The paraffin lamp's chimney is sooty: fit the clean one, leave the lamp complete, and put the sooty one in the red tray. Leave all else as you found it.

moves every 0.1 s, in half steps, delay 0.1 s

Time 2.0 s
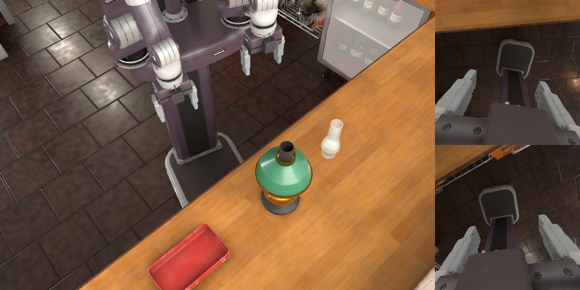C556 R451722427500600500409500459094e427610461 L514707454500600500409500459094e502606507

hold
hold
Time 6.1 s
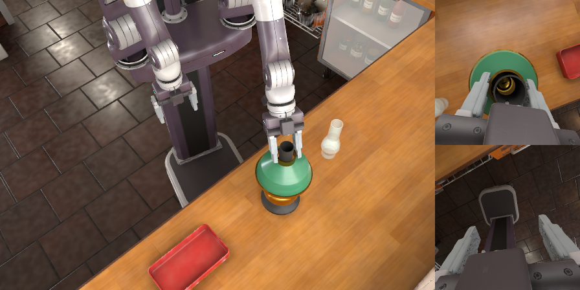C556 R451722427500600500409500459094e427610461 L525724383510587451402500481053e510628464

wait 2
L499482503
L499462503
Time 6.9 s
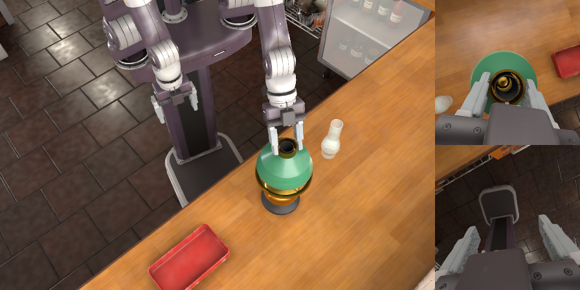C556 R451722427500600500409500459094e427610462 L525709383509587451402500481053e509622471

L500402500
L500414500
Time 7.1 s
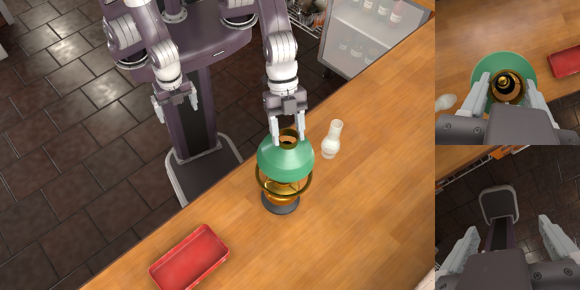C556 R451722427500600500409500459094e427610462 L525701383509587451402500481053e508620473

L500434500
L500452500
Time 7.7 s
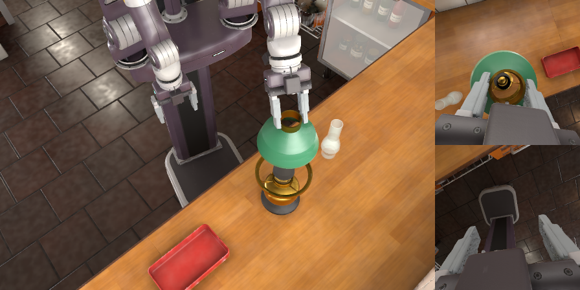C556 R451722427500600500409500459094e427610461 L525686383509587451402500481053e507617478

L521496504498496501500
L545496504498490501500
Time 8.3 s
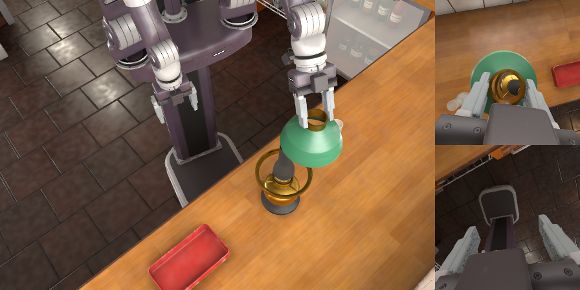C556 R451722427501600500409500459094e427610462 L543686383515587452405500470053e513619476

L602532507499480498500
L590552506499482498500
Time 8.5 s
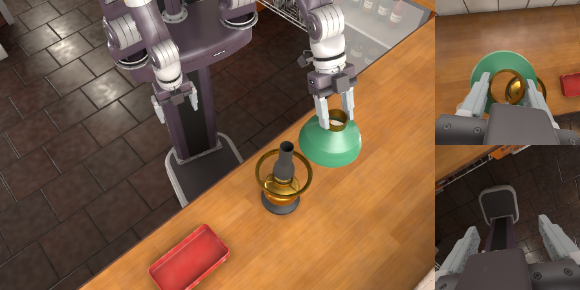C556 R451722427501600500409500459094e427610462 L555688384519587454408500462053e517621474

L572572505499486498500
L557588505499490498500
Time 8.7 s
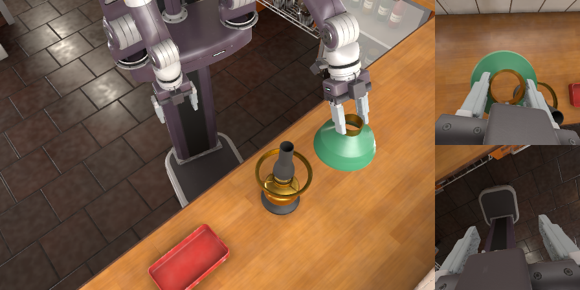C556 R451722427500600500409500459094e426610462 L567698384522587455410500456053e524627470

L537598505500492500500
L524600505
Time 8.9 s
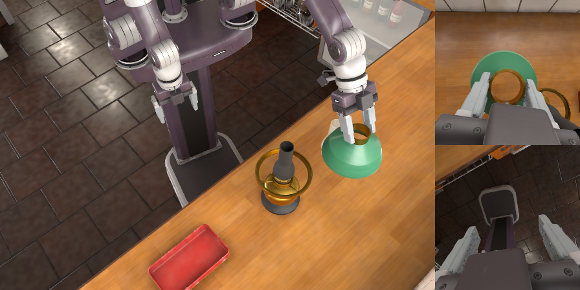C556 R451722427500600500409500459094e426610462 L571706384523587456411500454053e526629469

L512604503499498498500
L503606503
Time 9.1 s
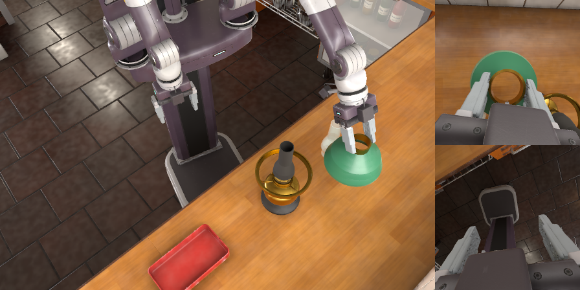C556 R451722427500600500409500459094e426610462 L573717384524587456412500452053e529634466

L500608504
L497606503
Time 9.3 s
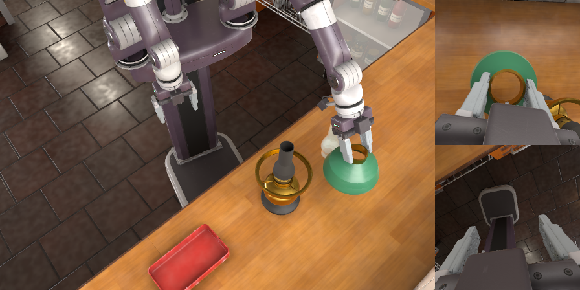C556 R451722427500600500409500459094e426610462 L574730384524586456412500452053e531640462

L497608503
L495604504
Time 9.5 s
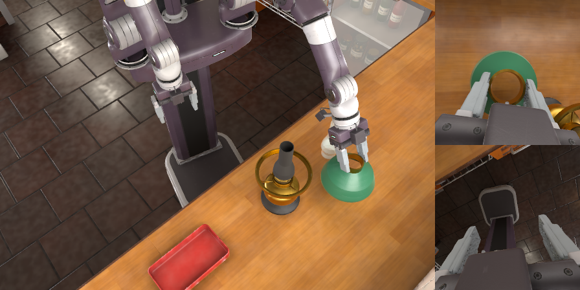C556 R451722427500600500409500459094e426610462 L574741384524586456412500452053e533646459

L495588504
L496566502
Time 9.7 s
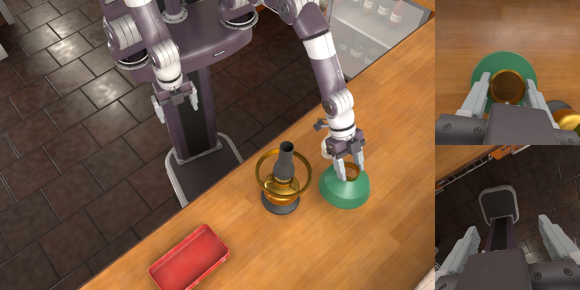C556 R451722427500600500409500459094e426610462 L574755384524586456412500452053e535657455

L495546502
L495528502
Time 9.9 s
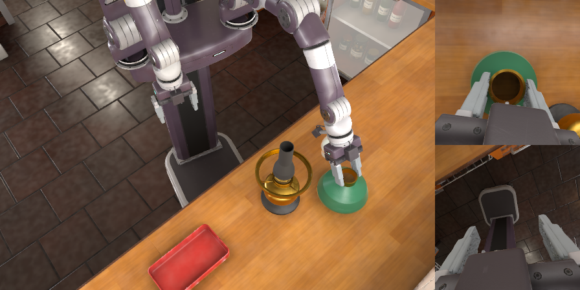C556 R451722427500600500409500459094e426610462 L574760384524587456412500452053e536660454

L497512503
hold
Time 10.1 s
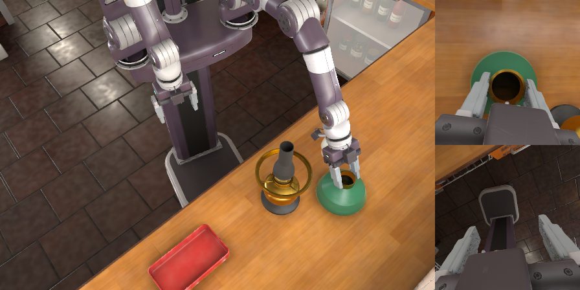C556 R451722427500600500409500459094e426610462 L574762384524586456412500452053e536662454

hold
hold
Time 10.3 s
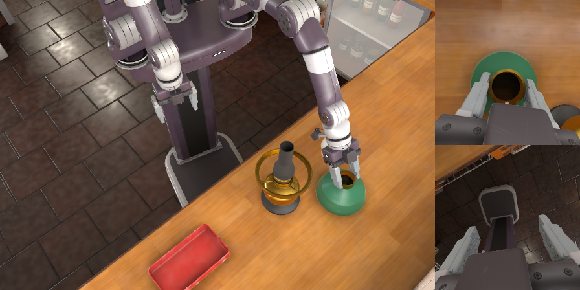C556 R451722427500600500409500459094e426610462 L574762385524586456412500452053e536663454

L498500501500500500519
hold
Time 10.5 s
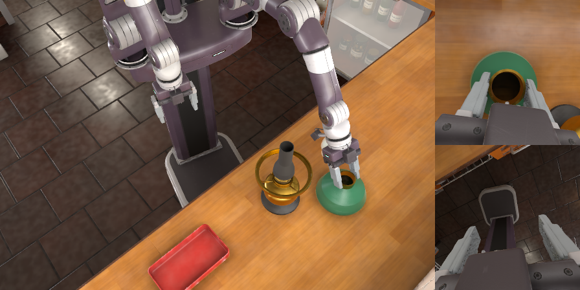C556 R451722427500600500409500459094e427610462 L574763385524586456412500452065e536663454

hold
hold
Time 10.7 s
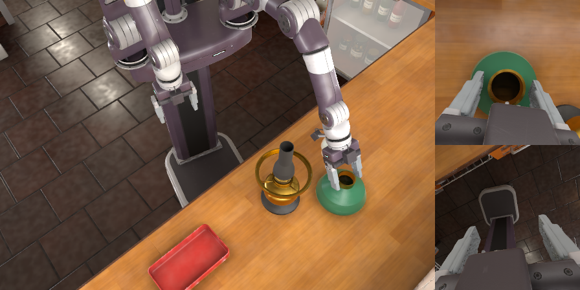C556 R451722427500600500409500459094e427610462 L574763384524586456412500452072e536663454

R501498502 L497494503500500500522
R516496493494494496500 L495478509503500501500
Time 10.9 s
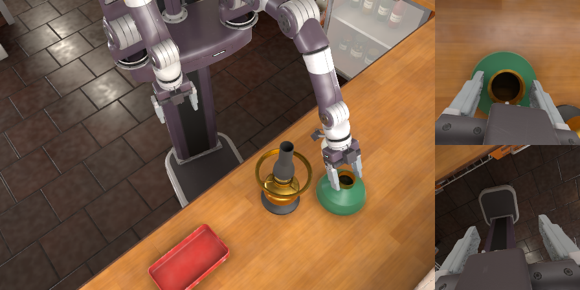C556 R451722427500600500409500459094e427610462 L573762385524587456412500452094e536663454

R535492480490488493500 L491458519503500503500
R554488469490484491500 L488440538506498504500
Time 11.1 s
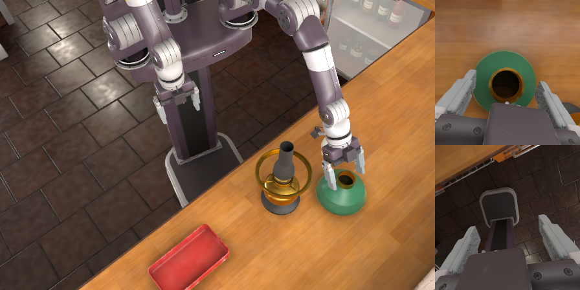C556 R455721424503600496411501455094e428610461 L573758386523587457412500452094e535658455

R574484461487482490500 L486428557508496503500
R587482455486480489500 L485424575509494505500
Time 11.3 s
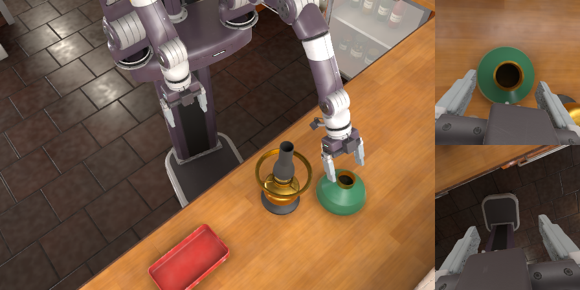C556 R461720421505600493413501450094e429610461 L572752390523588459413500451094e535654457

R589482454485480487500 L485430585509494505500
R591480453483482486500 L487440593509492505500
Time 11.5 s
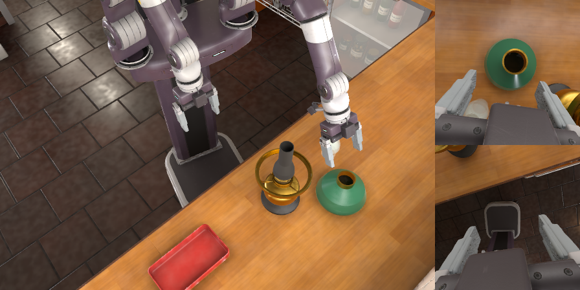C556 R471718416510599489417502444094e432611459 L570744399523590462414500449094e533644462

R593480452483484486500 L487452600510490507500
R592480451485486485500e519512489 L485472600510490507500e494444546
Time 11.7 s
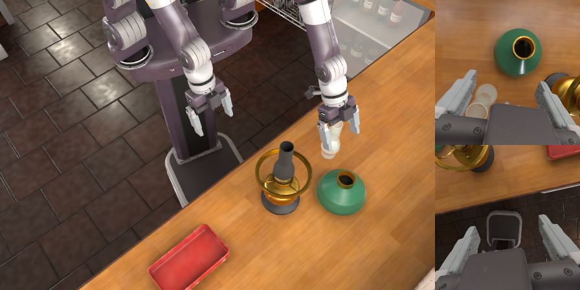C556 R481716411515597484421502438094e436613457 L569738409522591465416500446094e532636468

R594480450485484485500e536520478 L485490600509490505500e499472522
R592480451485486487500 L488506577507492506500e499480527
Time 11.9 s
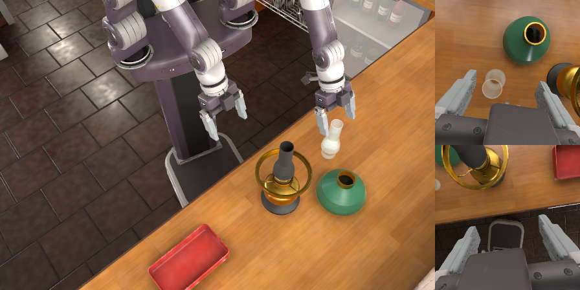C556 R494714404523595478426502432094e442616454 L568736422522593469418500442094e531627476

R590480451485488487500 L490512552506494504500e503496516
R588482452485488487500 L494510531e502502505
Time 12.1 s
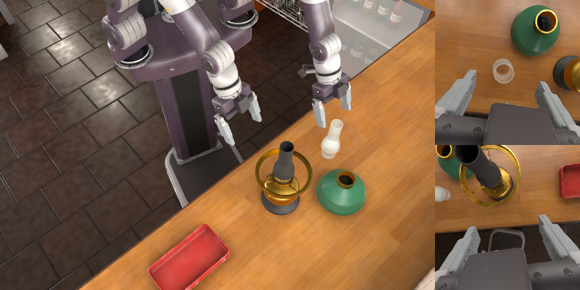C556 R502712400526593476429502430094e444618452 L567737427521593471419499441094e531626477

R580480458485490487500 L498502510503500501500e502500499
R561484469485492487500 Le502500499
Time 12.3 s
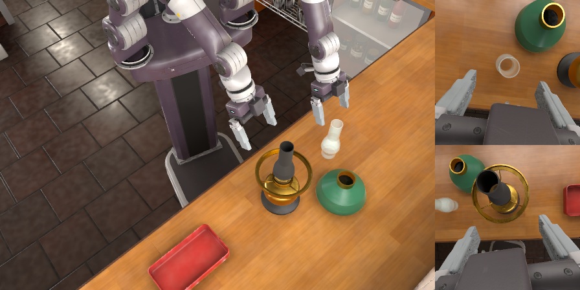C556 R512710394531591472432501427094e448621450 L567738429521594472420500440094e531626478

R539488479489492490500
R517492490492496492500
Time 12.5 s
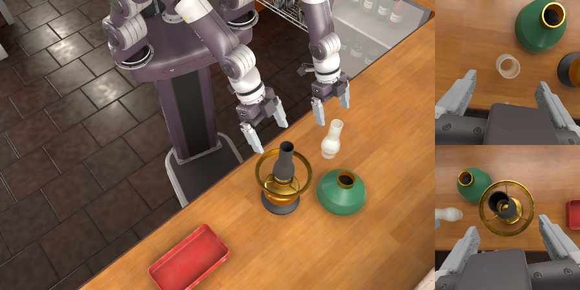C556 R518709391536588469434500425094e451623448 L567738429521594472420500440094e531626478

hold
hold
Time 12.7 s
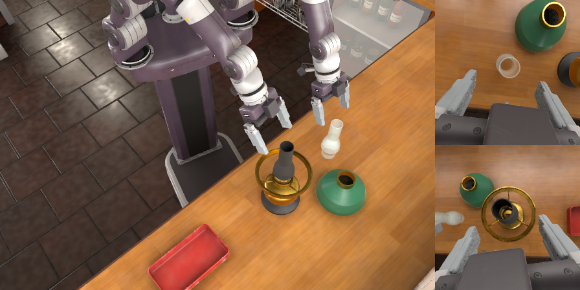C556 R520708390538587468435500424094e452624448 L567738429521594472420500440094e531626478

hold
hold
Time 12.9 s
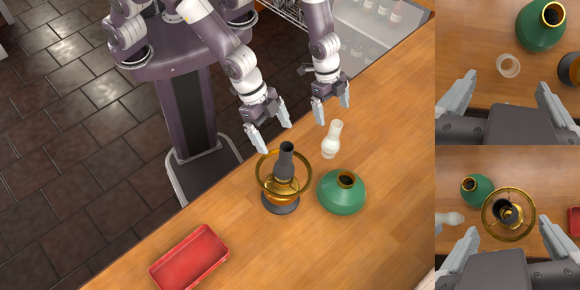C556 R519708390538587467435500424094e452624448 L567738429521594472420500440094e531626478

R498498501
hold
L496496502
hold
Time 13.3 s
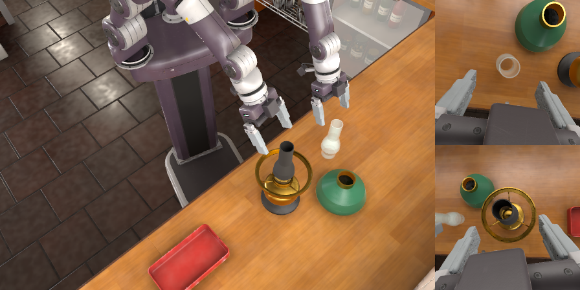C556 R520708390538587467435500424094e452624448 L567738429521594472420500440094e531626478

L496498502
hold
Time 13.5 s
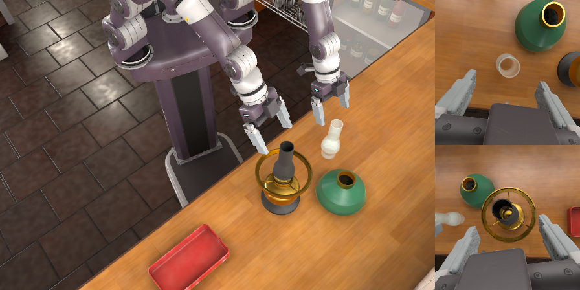C556 R520708390538587467435500424094e452624448 L567738429521594472420500440094e531626478

hold
R505512496 L501512497
R514526492500498500500 L503530492
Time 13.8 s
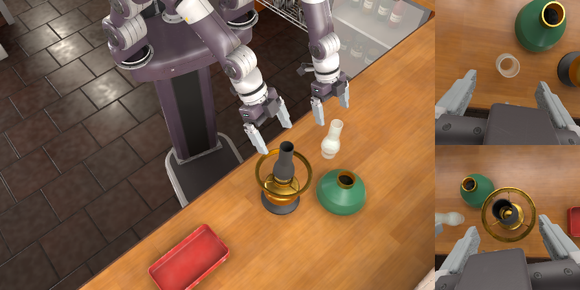C556 R520708390538587467435500424094e452624448 L567738429521594472420500440094e531626478

R522542486 L509548485
R527552482500500500472 L512558482500500500472
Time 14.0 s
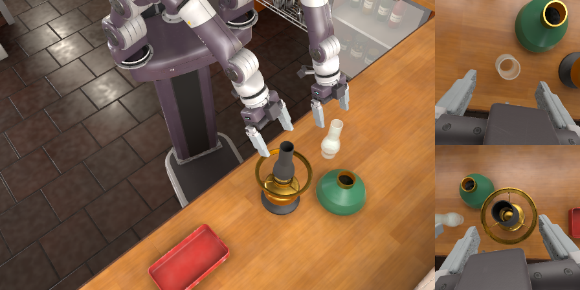C556 R521711389538587468435500424094e454626446 L567741429520594473420500440094e533629476

R527554482 L512562484
R523548483 L511556484
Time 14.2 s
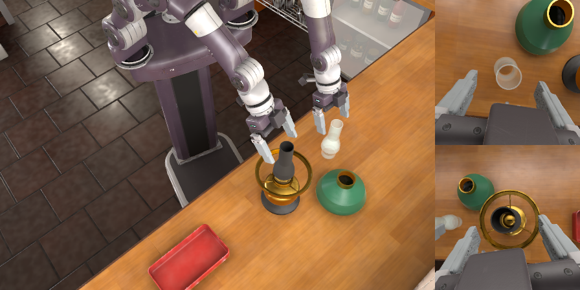C556 R525719386538587468435500424067e459634442 L569750426520594473420500440066e537637470

R515536489 L507540490
R508524494 L504526494
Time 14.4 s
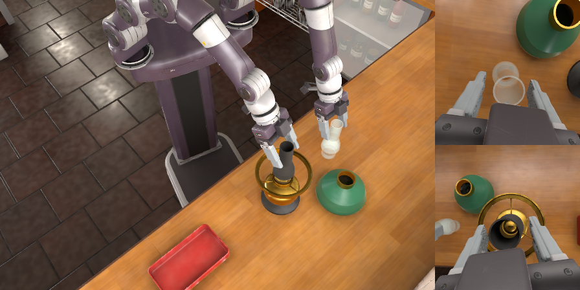C556 R528723385538587468435500424066e460636441 L570755424520594473420500440066e538640469

R501512497 L499512498
hold
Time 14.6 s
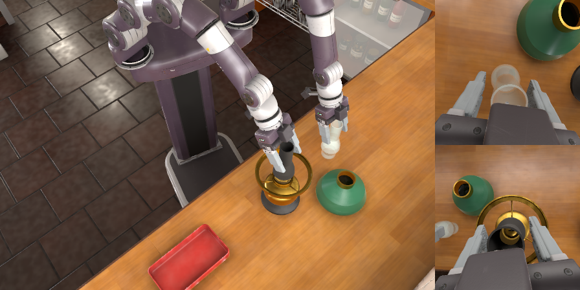C556 R529727384538587468435500424066e462639440 L571759423520594473420500440066e539643467

hold
hold
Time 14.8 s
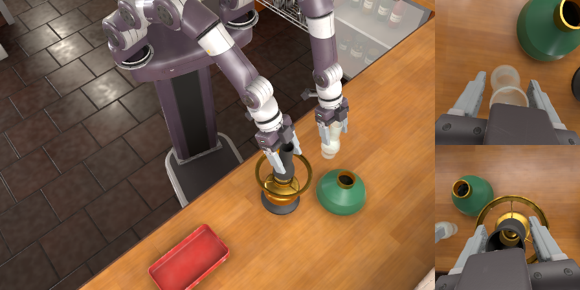C556 R529727384538587468435500424066e462639439 L571759423520594473420500440066e539643467

R498496501500498500460 L498498501500500500460
R498498501500498500460 L500498500500500500460
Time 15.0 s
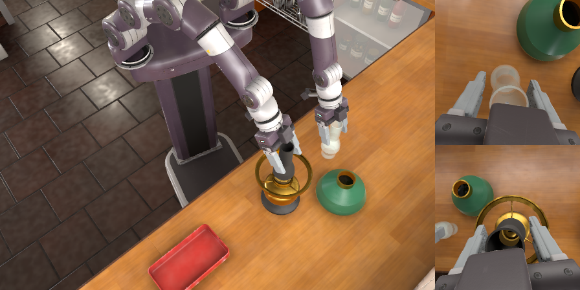C556 R529727384538587468436500424066e462639439 L571759423520594473420500440066e539643467

R496498502499500498460 L498496501500500500460
R496498502500502500490 L496496502500500500460
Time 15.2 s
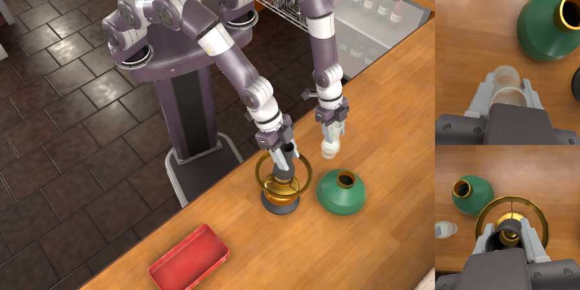C556 R529727384538587468436500423040e462639439 L571759423520594473420500440041e539643467

R496498502500500500490
R498498501500500500490 L498498501
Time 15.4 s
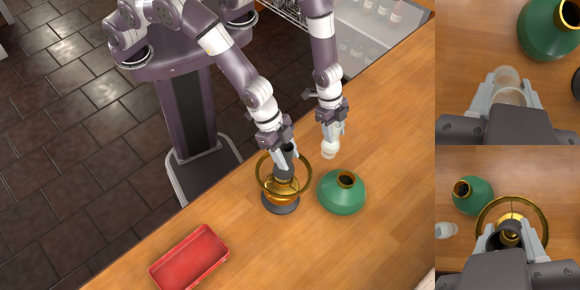C556 R529727384538587468436500424040e462639439 L571759423520594473420500440041e539643467

hold
hold
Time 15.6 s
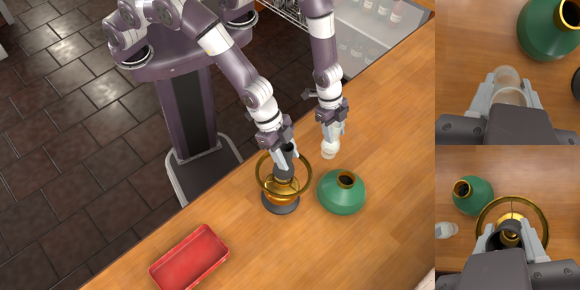C556 R529727384538587468436500424040e462639439 L571759423520594473420500440041e539643467

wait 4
R496498502
R495498502
R493496503
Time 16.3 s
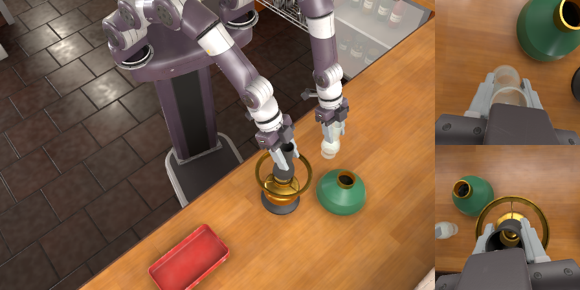C556 R529727384538587468436500424040e462639439 L571759423520594473420500440041e539643467

hold
R496498500
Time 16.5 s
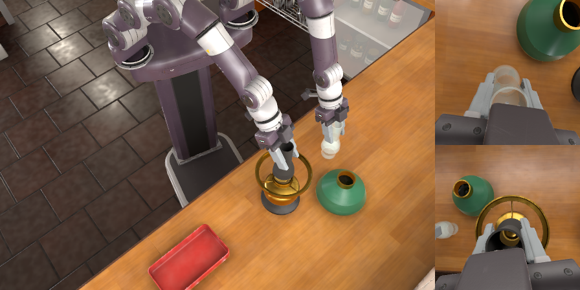C556 R529726384538587468436500424040e462638440 L571759423520594473420500440041e539643467

hold
R496494500 L498494501
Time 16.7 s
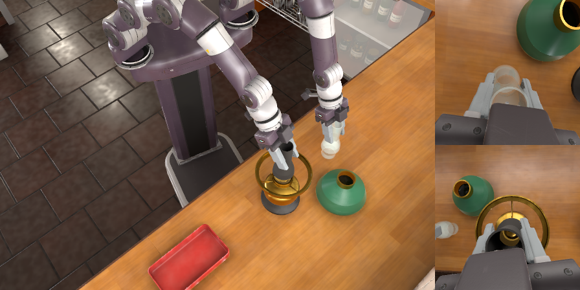C556 R529727384538587468436500424040e462639440 L571759423520594473420500440041e539643467

R496482502 L496482502
R496466502 L497466503
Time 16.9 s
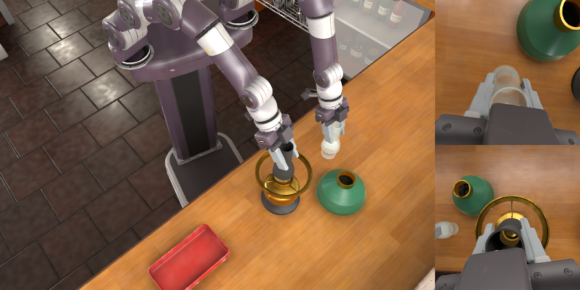C556 R529726384538587468435501424040e462639439 L571759423520594473420500440041e539643467

R496450502 L497450503
R496442502 L496440502
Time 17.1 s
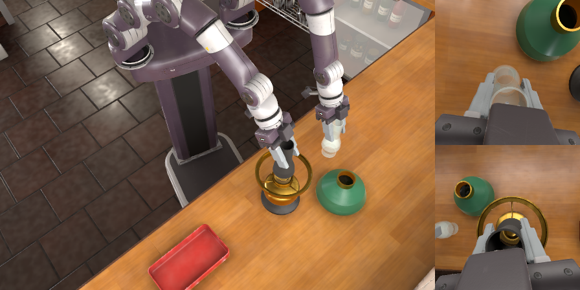C556 R529722384538587468436500424040e460636441 L571754423520594473420500440041e537638469

R496446502 L496448502
R496462502 L498464501
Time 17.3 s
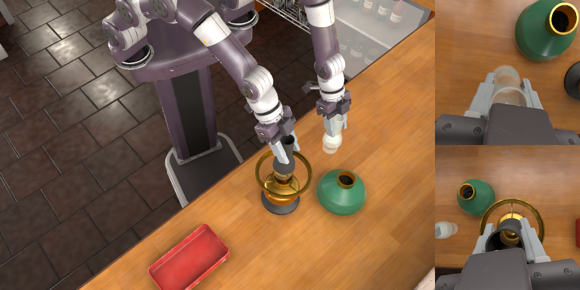C556 R529717384538587468436500424040e460634442 L571749423520594473420500440041e536636471

R497478499 L500480500
hold
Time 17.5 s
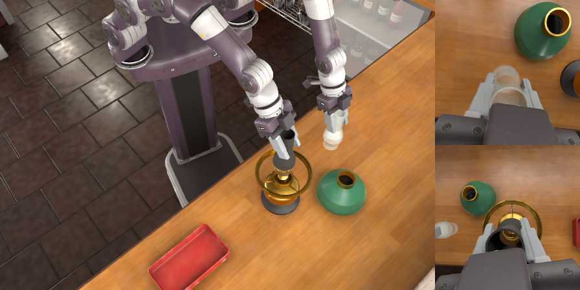C556 R528713384538587468436500424040e459632442 L571745423520594473420500440041e535634472

R498498501
L496498502
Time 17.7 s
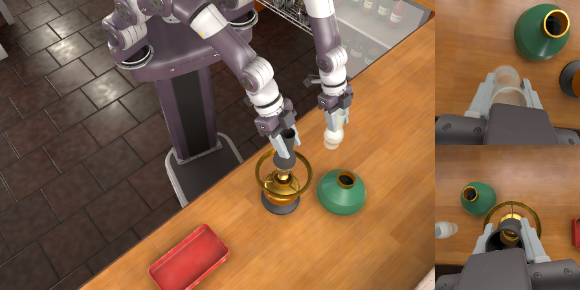C556 R529712384538587468436500424040e458632442 L571744423520594473420500440041e535633472

hold
hold
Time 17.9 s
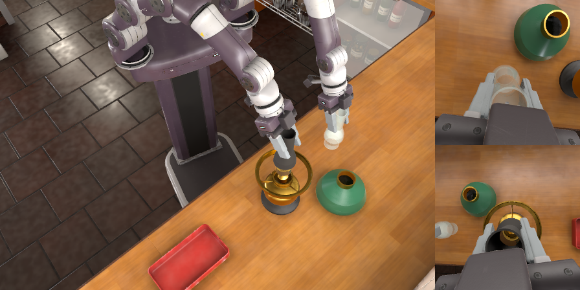C556 R529712384538587468436500424040e458632442 L571745423520594473420500440041e535633472

L496496502
R496498502 L495496502
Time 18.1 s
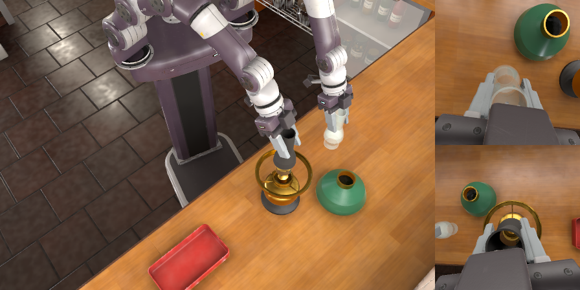C556 R529712384538587468436500424040e458632442 L571744423520594473420500440041e535633472

hold
hold
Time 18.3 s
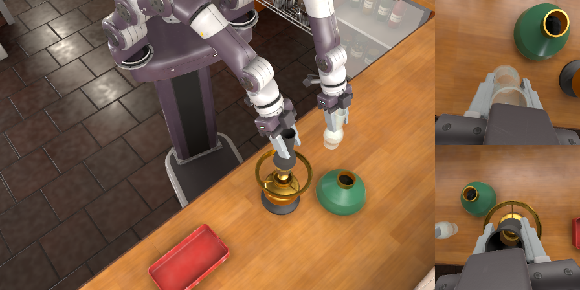C556 R529712384538587468436500424040e458632442 L571744423520594473420500440041e535633472

hold
R481498491500504500500 L488482492499504498500
R462498479500508500500 L477462482499506498500
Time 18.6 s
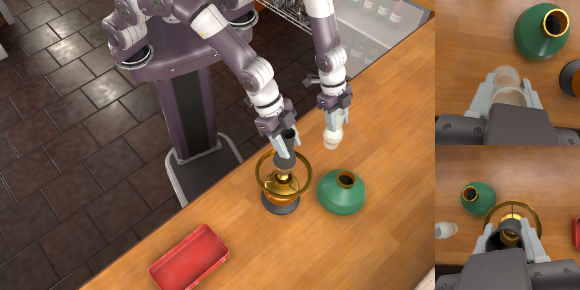C556 R528712383538587468435500424040e458632442 L571744423520594473420500441041e534632473

R440496463499512498500 L464440472500510500500
R424496451500516500500 L453426464500514500500
